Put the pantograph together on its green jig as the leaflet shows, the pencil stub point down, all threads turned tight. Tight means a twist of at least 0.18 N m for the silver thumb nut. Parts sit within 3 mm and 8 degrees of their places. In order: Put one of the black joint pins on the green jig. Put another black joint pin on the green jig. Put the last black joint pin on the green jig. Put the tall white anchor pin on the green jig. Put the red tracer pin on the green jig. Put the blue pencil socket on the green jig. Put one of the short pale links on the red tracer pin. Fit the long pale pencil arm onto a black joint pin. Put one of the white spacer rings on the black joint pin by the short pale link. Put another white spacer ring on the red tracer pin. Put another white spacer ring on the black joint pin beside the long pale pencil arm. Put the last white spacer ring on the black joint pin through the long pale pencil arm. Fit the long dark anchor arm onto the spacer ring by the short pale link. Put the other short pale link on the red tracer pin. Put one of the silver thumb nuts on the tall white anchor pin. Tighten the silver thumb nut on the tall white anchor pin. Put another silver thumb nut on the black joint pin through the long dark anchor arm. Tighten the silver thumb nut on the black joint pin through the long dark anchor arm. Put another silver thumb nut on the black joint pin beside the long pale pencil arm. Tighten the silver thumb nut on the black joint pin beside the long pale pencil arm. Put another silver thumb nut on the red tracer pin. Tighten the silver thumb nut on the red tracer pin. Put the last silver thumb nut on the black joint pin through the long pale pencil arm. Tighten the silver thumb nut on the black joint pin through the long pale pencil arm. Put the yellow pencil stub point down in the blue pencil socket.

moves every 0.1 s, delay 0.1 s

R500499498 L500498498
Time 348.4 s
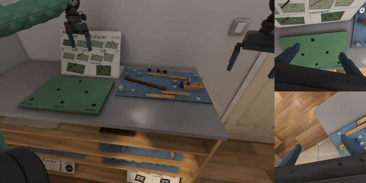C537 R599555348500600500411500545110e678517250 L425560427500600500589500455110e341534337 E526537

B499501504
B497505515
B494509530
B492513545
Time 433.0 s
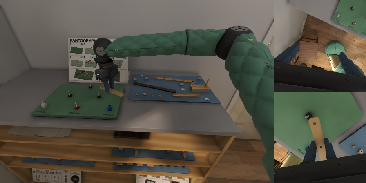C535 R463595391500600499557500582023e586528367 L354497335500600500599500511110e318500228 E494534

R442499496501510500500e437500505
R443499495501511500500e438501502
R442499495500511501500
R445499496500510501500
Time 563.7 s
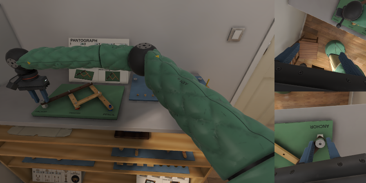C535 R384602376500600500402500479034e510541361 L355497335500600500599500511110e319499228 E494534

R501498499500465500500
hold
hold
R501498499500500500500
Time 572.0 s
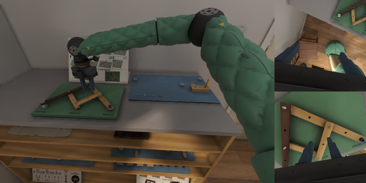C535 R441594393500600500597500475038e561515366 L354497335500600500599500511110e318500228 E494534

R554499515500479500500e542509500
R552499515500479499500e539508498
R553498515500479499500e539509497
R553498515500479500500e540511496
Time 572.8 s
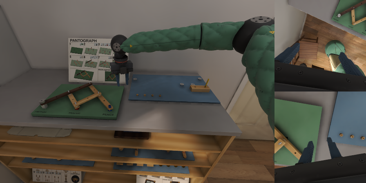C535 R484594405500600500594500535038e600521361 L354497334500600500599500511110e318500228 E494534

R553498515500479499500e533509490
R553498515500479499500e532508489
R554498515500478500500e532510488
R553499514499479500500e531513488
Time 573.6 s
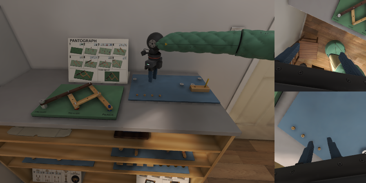C535 R527594418500600500557500582038e631528349 L354497335500600500599500511110e317500228 E494534

R554499515500479500500
R553498515500479500500e520506487
R553498515500479500500
R553498515500479500500
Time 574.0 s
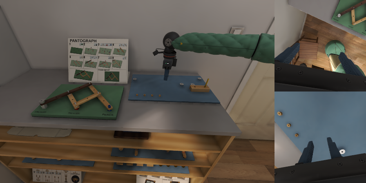C535 R552594426500600499525501597038e645532340 L353497335500600500599500511110e317500228 E494534

R552501514500479499500
R550502514501480499500
R542507511501483500500e510508493
R532514508500488500500
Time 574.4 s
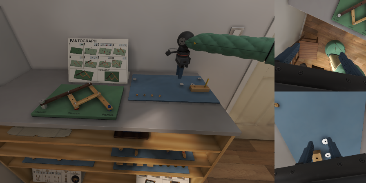C535 R570595431500600500500500600038e651535335 L353497335500600500599500511110e317500228 E494534

R519519505500493500500
R510522502500496500500
R504517500
R502511499
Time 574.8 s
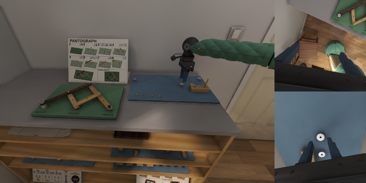C535 R577604433500600499490501600038e654538333 L353497335500600500599500511110e317501228 E494534

R501505499
hold
hold
hold
hold
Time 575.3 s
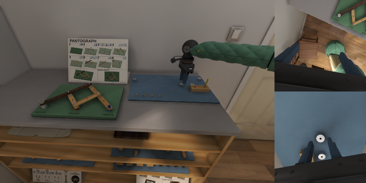C535 R577606433500600500490500600038e654540333 L353497335500600500599500511110e317501228 E494534

R500502499
R500506499
R500511499
R501513500
R501512500
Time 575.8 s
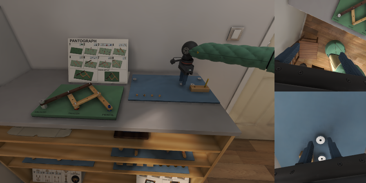C535 R576608433500600500490500600038e654541333 L353497335500600500599500511110e317501228 E494534

R501508499
R501503499
R501500499
hold
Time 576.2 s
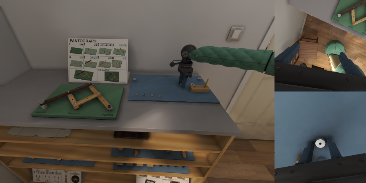C535 R576613433500600499490501600038e654543334 L353497335500600500599500511110e317501228 E494534

hold
R501499499500500500462
hold
hold
hold
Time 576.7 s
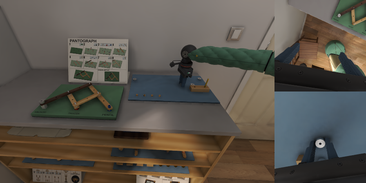C535 R576613433500600499490501600025e654543334 L353497335500600500599500511110e317501228 E494534

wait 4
R501494499
R501487499e495495504
R501477499500501500500e495490503
R499469499500500500500
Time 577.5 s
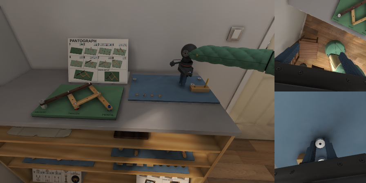C535 R576611433500600500490501600025e654542333 L353497335500600500599500511110e317501228 E494534

R494465498500498500500
R487467496500495500500
R476475494500491500500
R465483493500486500500
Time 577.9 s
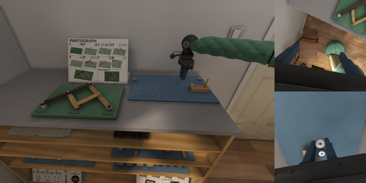C535 R574598433500600500488500599025e653536334 L353497335500600500599500511110e317500228 E494534

R455492491500483500500e476495520
R450497489500481500500e473494521
R448499488500481500500
R447499488500480500500
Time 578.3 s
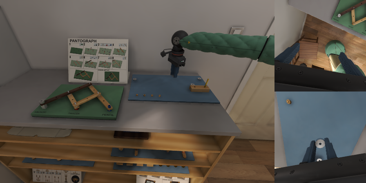C535 R557594429501600500466500594025e646533339 L353497335500600500599500511110e317500228 E494534

R448498489500480501500
R448499489500480501500
R448499489500480501500e464499523
R449499489500480500500
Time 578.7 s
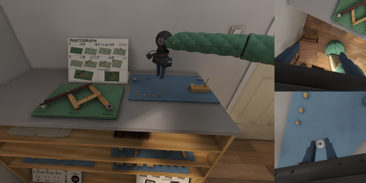C535 R532594425501600500438500578025e632532350 L353497335500600500599500511110e317500228 E494534

R447498489500480500500
R449499489500481500500
R449498489500480501500e458500520
R449499489500480501500
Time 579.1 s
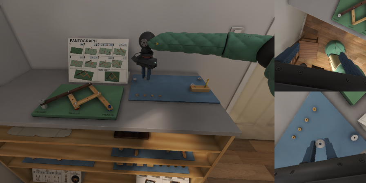C535 R513594421501600500420501560025e621532356 L353498334500600500599500511110e317500228 E494534

R448498489500480501500
R447499488500480500500
R447498489500480500500
R448498489501480501500
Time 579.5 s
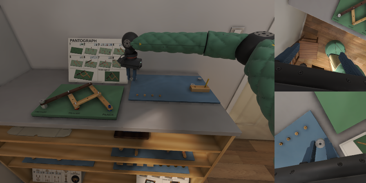C535 R491594417501600500406501535025e605532362 L354497334500600500599500511110e317500228 E494534

R448498489501480501500e451503513
R450499489500481500500e450503511
R449498489500480500500e448504510
R449499489500480501500e449506508
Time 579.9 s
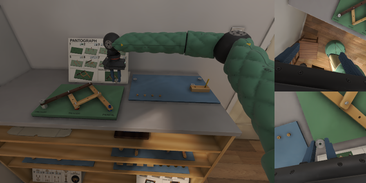C535 R466594412501600500400501503025e582532368 L354497334500600500599500511110e318500228 E494534

R449498489500481501500
R448499488500480501500
R447498488501480500500
R449498489501480500500
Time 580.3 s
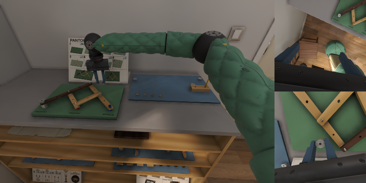C535 R447594409500600500402500478025e568533370 L354497334500600500599500511110e318500228 E494534

R449498489501481500500
R450498489500481501500
R448499488500480501500
R451500489500481501500
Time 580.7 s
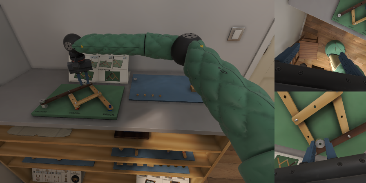C535 R426594405501600500412500452025e548535369 L354497334500600500599500511110e319500228 E494534

R458501491501484500500
R466502492501487500500
R479502495501491501500
R489502497500495501500
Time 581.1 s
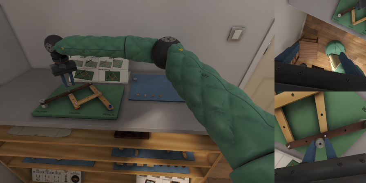C535 R408595401501600500426501432025e530537366 L355497334500600500599500511110e319499228 E494534

hold
hold
R501498499
hold
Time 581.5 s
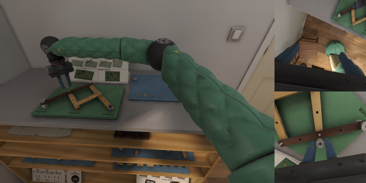C535 R404596401500600500430500429025e527538366 L355497334500600500599500511110e319499228 E494534

hold
hold
hold
R502499498
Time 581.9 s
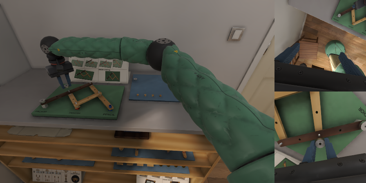C535 R404596401500600500429500429025e527538366 L355497334500600500599500511110e319499228 E494534

R503500497
R504502496
R505502496
R505502496
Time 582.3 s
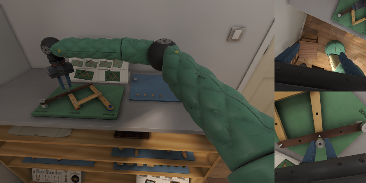C535 R405597400500600500429500429025e528538366 L355497334500600500599500511110e319499228 E494534

R504502497e494502499
R503503497e492504499
R503502498
R502504498
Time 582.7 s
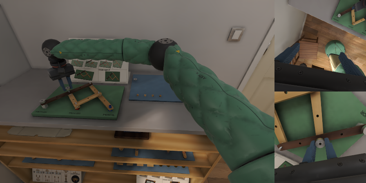C535 R406599399500600500429500429025e529538366 L355497334500600500599500511110e319499228 E494534

R501503499
R501504499
R501503499
R501502499
